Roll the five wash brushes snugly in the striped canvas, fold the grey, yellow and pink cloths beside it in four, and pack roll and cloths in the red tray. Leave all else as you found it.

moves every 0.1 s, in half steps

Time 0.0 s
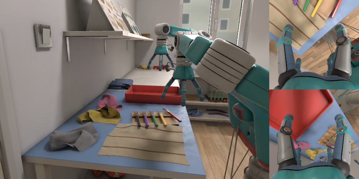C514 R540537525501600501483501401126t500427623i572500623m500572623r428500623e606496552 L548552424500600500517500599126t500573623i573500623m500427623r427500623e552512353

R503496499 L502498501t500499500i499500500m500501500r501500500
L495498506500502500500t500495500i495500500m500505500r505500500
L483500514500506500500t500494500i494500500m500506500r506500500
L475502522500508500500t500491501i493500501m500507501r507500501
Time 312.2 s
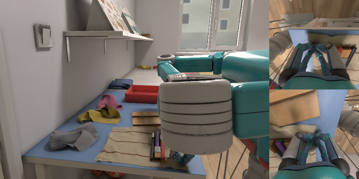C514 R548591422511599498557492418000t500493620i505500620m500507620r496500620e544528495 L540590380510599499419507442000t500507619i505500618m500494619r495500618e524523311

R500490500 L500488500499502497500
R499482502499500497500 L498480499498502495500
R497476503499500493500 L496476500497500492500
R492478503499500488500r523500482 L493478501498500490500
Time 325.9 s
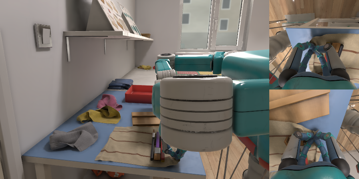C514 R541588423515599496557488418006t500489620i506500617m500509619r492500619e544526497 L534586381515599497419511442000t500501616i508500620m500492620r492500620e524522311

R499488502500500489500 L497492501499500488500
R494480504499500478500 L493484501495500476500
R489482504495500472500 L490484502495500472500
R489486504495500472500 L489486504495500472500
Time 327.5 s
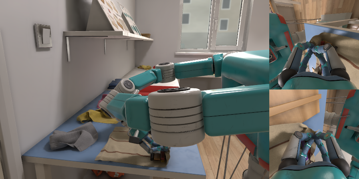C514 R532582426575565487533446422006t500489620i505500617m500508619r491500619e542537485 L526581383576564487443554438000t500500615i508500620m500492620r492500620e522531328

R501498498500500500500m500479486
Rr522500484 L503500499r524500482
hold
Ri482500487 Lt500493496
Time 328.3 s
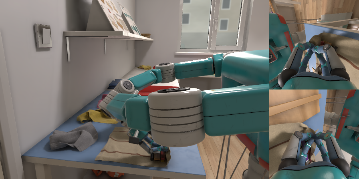C514 R532582425575565487533446422006t500489620i505500618m500508619r491500620e542537485 L526581382575565487443554438000t500500616i508500621m500493620r493500620e522531328

R492496503501500507500 L491496500500502509500m500525481
R492496503502500510500 L490496502502502510500
R495496502502500510500 L493498501502500510500
R495498502502500510500 L493498501502500510500t500492495
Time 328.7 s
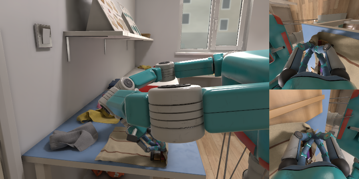C514 R530582426571569488536449422006t500489620i505500618m500508619r491500619e541535485 L523581383571570487439551439000t500500616i507500621m500493621r493500620e521529328

R496498500501500507500 L496498500501500507500
R498498499500500504500 L497496501
Lt500492494i474500480r525500481
hold
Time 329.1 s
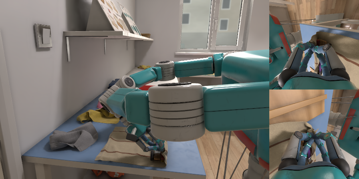C514 R529583426568572488538451422006t500489620i505500618m500508619r491500619e541535486 L522581383568572488438549439000t500500617i507500621m500493621r493500620e521529328

hold
R498496499 L499498502
R495496498t500516490m500480486r522500485 L498500504500498500500
Rt500515491i483500489r521500486 L499498502t500497498i481500487m500519487r518500488
R501494498i484500489m500481487r520500486 L500496500t500507503i496500496m500504497r504500497
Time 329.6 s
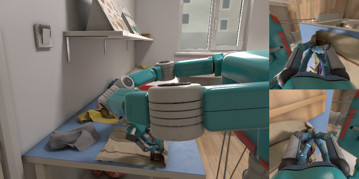C514 R528583426568572488538451422006t500489621i505500618m500508619r491500620e541535485 L522582383569572488438549439000t500500617i507500621m500493621r493500620e521529328

Rt500510494i490500494m500487492r514500491 L502492501t500517506i509500501m500491502r491500502
R502492501t500499499i503500501m500501500r500500499 L502490501t500515507i508500502
R502490501t500491502i514500505m500511504r489500503 L503490499t500518506i512500502m500487502r488500502
R503490499i515500505m500512504r489500503 L503492499t500507502i506500501m500493501r494500501
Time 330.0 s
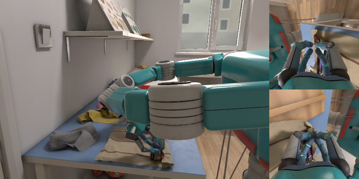C514 R528581426568572488538451422011t500487621i508500619m500511620r489500620e541534485 L522580383569572488438549439017t500515623i515500623m500485622r485500622e521528328

R503492499t500487502i519500504m500516503r484500503 L503492499t500509501i510500501m500490501r491500501
R503492499t500492501i511500502m500510501r490500501 L503492499t500506500
hold
R500496500499500502500t500499500i502500500m500502500r498500500 L502496501501500503500r497500500
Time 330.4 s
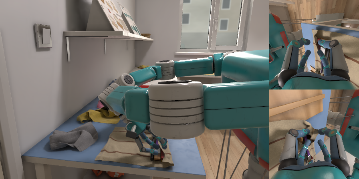C514 R528580426568572488538451422036t500475623i524500623m500524623r476500623e541534485 L522579383569572488438549439034t500524623i524500623m500476623r477500623e521528328

R497498501502500514500 L497498501503500517500m500499500
R496500500505500528500 L495500502506500531500
R496500500507500538500 L496500500506500536500
R496500500507500538500 L496500500506500536500
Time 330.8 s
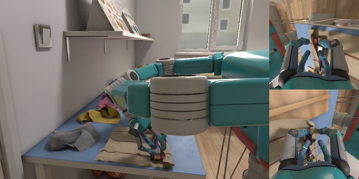C514 R527581426555583490546461420037t500475623i525500623m500525623r475500623e542530489 L521580384555583491430539440036t500524623i525500624m500475623r475500623e522524324

R495502502507500538500e505470524 L496502500507500538500
R495502502506500536500 L495502502507500538500
R496500500506500536500 L495502502507500538500
R496502500507500538500 L496502500506500536500
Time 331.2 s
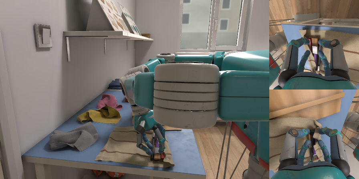C514 R525582426530595495554478419037t500475623i525500623m500525623r475500623e543525493 L519581384529596495422521442036t500524623i525500624m500475623r475500623e522518318

R495502502507500538500 L494502499506500536500
R495500502508500536500 L493500501506500536500
R493498501505500533500 L495498502507500534500
R491498500505500528500 L493498501507500529500
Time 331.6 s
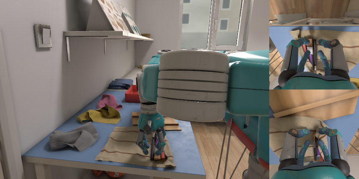C514 R522583427504600499558497419037t500475623i525500623m500525623r475500623e544521496 L516582384504600499419503442036t500524623i525500624m500475623r475500623e523514314

R490498502504500521500 L490498502504500521500
R488498501503500517500 L488498503502500516500
R486496502502502510500 L488496503501502512500
R486494502502500505500 L486494502
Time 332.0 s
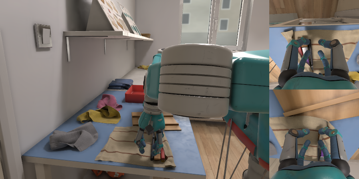C514 R519583427491600501557506418037t500475623i525500623m500525623r475500623e544520496 L513582385491600501419493442036t500524623i525500624m500475623r475500623e524513314

R486486502e500490500 L484488502
R483478503499500497500e501482498 L483478503499498497500
R481470504499500493500e501484498 L481468504499500493500
R481464504499500493500 L479464504499500493500
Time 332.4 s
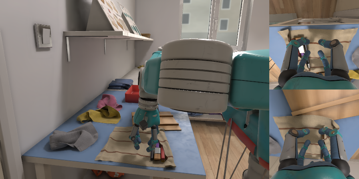C514 R515579428493600501558505418037t500475623i525500623m500525623r475500623e544517496 L509578386492600501419494442036t500524623i525500624m500475623r475500623e524511315

R488478501498500495500 L488478501500500496500
R496488500
hold
hold
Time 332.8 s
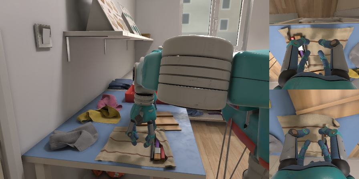C514 R514577428495600500558503418037t500475623i525500623m500525623r475500623e544516495 L508576386494600501418496442036t500524623i525500624m500475623r475500623e524510315

R480496506501500498500t500499500i501500500m500501500r499500500 L474496499499500497500t500501500m500499500r499500500
R457494514t500498500i502500500m500502500r498500500 L450494500t500502500i502500500m500498500r498500500
R446494518499500497500 L438494501499500497500
R448494518499500497500t500498500i502500500m500502500r498500500 L438494501499500497500t500503500i502500500m500498500r498500500
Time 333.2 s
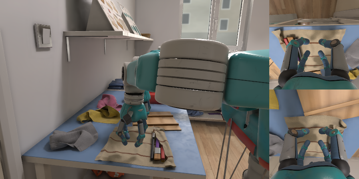C514 R506576431497600500558502418039t500474623i526500623m500526623r474500623e543517494 L499575386496600500418497442039t500526623i526500624m500474623r474500623e523512317

R449492517499500497500 L440492502499500497500t500502500
R447492516502500496500t500498500i502500500m500502500r498500500 L438492501499500497500t500502500i502500500m500498500r498500500
R447492516502500496500 L438492501500500496500
R451492516 L445494500
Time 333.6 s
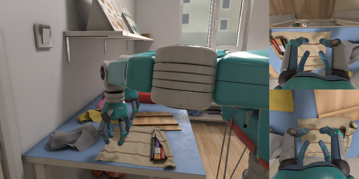C514 R494575434500600501558501418043t500472623i528500623m500528623r472500623e542518490 L485574386500600500418500442043t500528623i528500624m500472623r472500623e522514324

R471494511 L467496501
R491496505500500500500 L489496500
hold
hold
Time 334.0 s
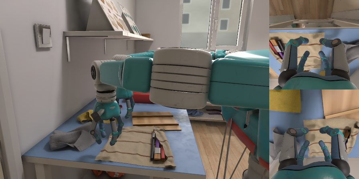C514 R490575436500600501558500418044t500471623i529500623m500528623r472500623e541518488 L481574386500600500418500442044t500528623i528500624m500471623r472500623e522514326

L532492488512500497500
L562486475527500494500t500499500i499500500m500501500r501500500
L576484466533500495500
L579486470533500495500i497500499m500502499r502500499
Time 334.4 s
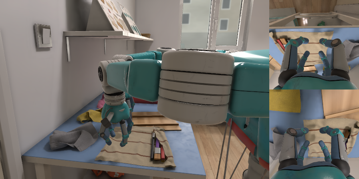C514 R491575435500600501558501418044t500471623i529500623m500528623r472500623e541518488 L491572382502599515418511443042t500528623i528500624m500472623r472500623e524514310

L579492474532500492500i499500500m500501500r501500500e535504402
L579498476532500492500t500499499i498500499m500502499r501500499e538512410
Re500496500 L581502479534500493500t500499500i500500499m500501500r500500501e543518414
L581510481532500492500i499500500r501500500
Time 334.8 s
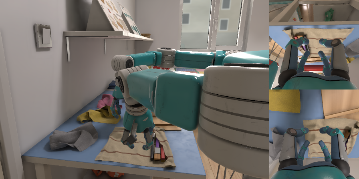C514 R491575436500600501558500418044t500471623i529500623m500528623r472500623e541518488 L508572378507592538419528448040t500527623i526500623m500473623r473500623e533517290

L576512486533500495500t500496499i494500498m500506498r505500498
L577526490533500495500t500501500i501500500m500500501r501500500
L566540499534500493500t500497499i495500499m500505499r505500499
L553548504529500493500t500501501i502500501m500498501r499500501
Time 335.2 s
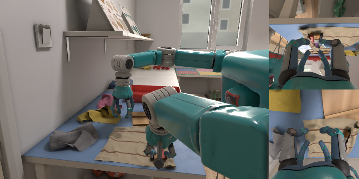C514 R491575436500600501558501418044t500471623i529500623m500528623r472500623e541517488 L523577376510580559421542456037t500526622i524500622m500476623r475500622e542524277

L531532503519500496500r499500501
hold
hold
hold
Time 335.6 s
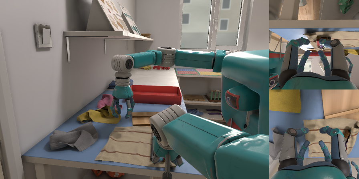C514 R491575436500600501558501418044t500471623i529500623m500528623r472500623e541517488 L527582377511574566422547460038t500526623i525500623m500475623r475500623e545528275

L500504500
L500510500
L500512500
L500512500
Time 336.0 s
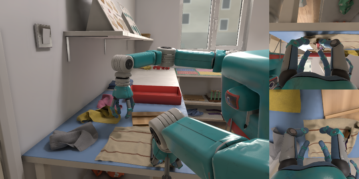C514 R491575436500600501558501418044t500471623i529500623m500528623r472500623e541517488 L527584377511574566422547460038t500526623i525500623m500475623r475500623e545529275

L500512500497502501500
L501510498t500499500r501500500
L503504499500500500500t500495498i494500498m500506498r507500498
L503502497t500496500i497500500m500503500r503500500
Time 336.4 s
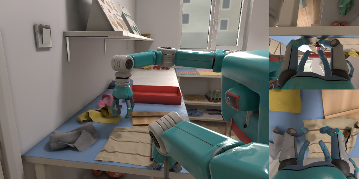C514 R491575436500600501558501418044t500471623i529500623m500528623r472500623e541517488 L527586377512575565421547460033t500523623i523500622m500477622r478500623e544530275

L503500497t500495498i493500497m500508497r508500497
L505500498t500489495i485500493m500516493r516500492
L505500498t500500501i500500501m500500501r501500500
L503500497t500495499i493500498m500507498r507500498
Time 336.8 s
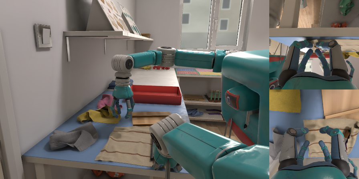C514 R491575436500600501558501418044t500471623i529500623m500528623r472500623e541517488 L528587376512575566421547460019t500517621i515500620m500485620r486500619e545530275

L503500497t500489495i486500493m500514493r514500493
L503500497t500481489i475500484m500525484r524500484
L503500497t500484491i479500487m500521486r521500486
L505500498t500489494i485500491m500516490r515500490
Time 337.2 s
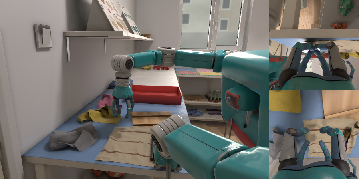C514 R491575436500600501558501418044t500471623i529500623m500528623r472500623e541517488 L528588376512575565421547460001t500508617i506500616m500493616r495500616e545530274

L505500498r515500491
L503500497t500489494i485500491m500516490
L503500497i485500490m500517489r516500489
L505498498t500489494i484500489m500518488r517500489
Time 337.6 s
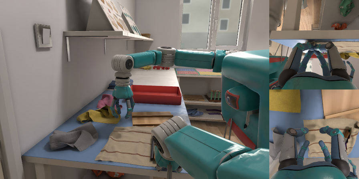C514 R490575436500600501558501418044t500471623i529500623m500528623r472500623e541517488 L529588375512575565421547460000t500507618i505500617m500493617r495500617e546531274

L505498498
L503500497t500489493r518500488
Lt500488492i483500488m500519487
L503498499r519500487
Li482500488
Lt500487492m500520486
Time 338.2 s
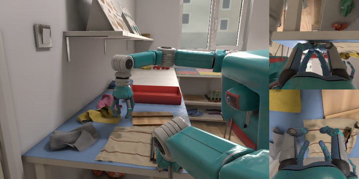C514 R491575436500600501558501418044t500471623i529500623m500528623r472500623e541517488 L529588375512575565421547460000t500507619i505500618m500493619r495500618e546531274

Li482500487r519500486
hold
Lt500486491i481500486m500521485
Lr520500485
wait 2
L500488500t500486490
L498478499
L495474502502500501500
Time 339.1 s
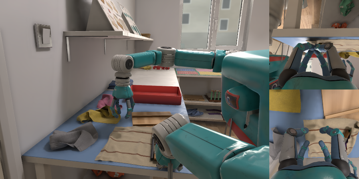C514 R491575436500600501558501418044t500471623i529500623m500528623r472500623e541517488 L529586375512575566421547460000t500507620i505500618m500494619r495500618e546530273

L490476502m500521484
L488478501
L488480501t500502503i504500505m500497504r496500505
hold
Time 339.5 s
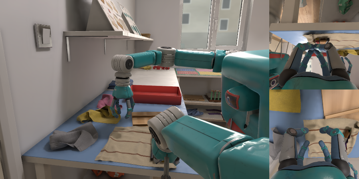C514 R491575436500600501558501418044t500471623i529500623m500528623r472500623e541517488 L526582375511574566421547461004t500509622i507500620m500492621r494500621e546528274

Lt500501503i503500504m500499503r498500504
Lt500497501i498500502m500503501r502500502
Lt500495500i496500500m500504500r504500500
Lt500494500i495500500m500505500r505500500
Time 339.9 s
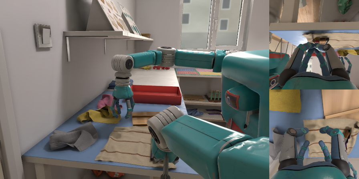C514 R491575436500600501558501418044t500471623i529500623m500528623r472500623e541517488 L526582375511574566421547461004t500508624i508500624m500491624r493500624e546528274

Lt500495498i495500498m500505498r504500498
Lt500494496i492500496m500508496r508500496
L503496499498506505500t500493496i492500496m500509496r509500496
L503492499494518513500m500508496r509500496
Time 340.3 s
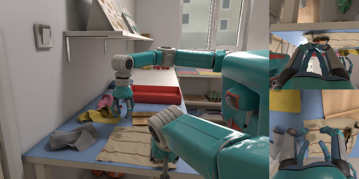C514 R491575436500600501558501418044t500471623i529500623m500528623r472500623e541517488 L526582375512575565419545463002t500507624i507500624m500492624r494500624e546528274

L503488497492526518500
L503488497492530523500
L505488498492530523500
L505488498490530522500t500494497r508500496
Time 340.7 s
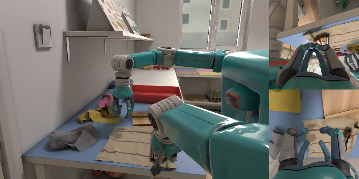C514 R491575436500600501558501418044t500471623i529500623m500528623r472500623e541517488 L527580375512581557407529479001t500507624i507500624m500492624r494500624e544526276

L503488497490530522500
L503490497491528520500m500507496
L505490498491528520500r507500496
L505488498490530522500
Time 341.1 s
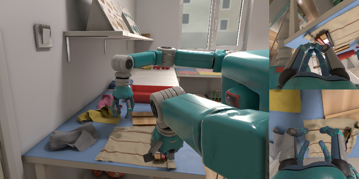C514 R491575436500600501558501418044t500471623i529500623m500528623r472500623e541517488 L527578374511587548401513499002t500507624i507500624m500492624r494500624e541524278

L505488498492530523500
L506490496493530521500
L503492497493522516500
L503494499t500495496
